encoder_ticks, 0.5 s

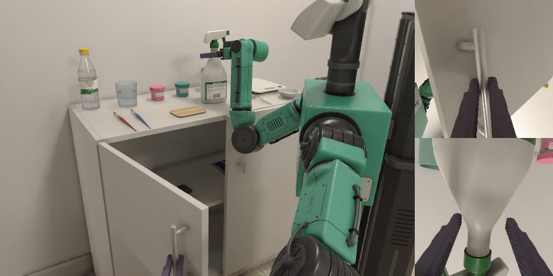R joints 47 -1 24 127 -21 -86 -13, 465 -481 531, 80 -57 -18, 58 81 1, 60. L joints 13 77 -64 77 2 85 39, 364 250 210, 18 -98 0, 98 18 0, 12. Torso joints 500. Camera 155 809 742, 22 -90 -38, -97 -24 0
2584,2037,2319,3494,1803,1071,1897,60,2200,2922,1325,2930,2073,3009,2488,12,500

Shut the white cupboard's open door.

2575,2024,2290,3573,1778,1008,1883,60,2147,2978,1321,3053,2106,2936,2431,0,500
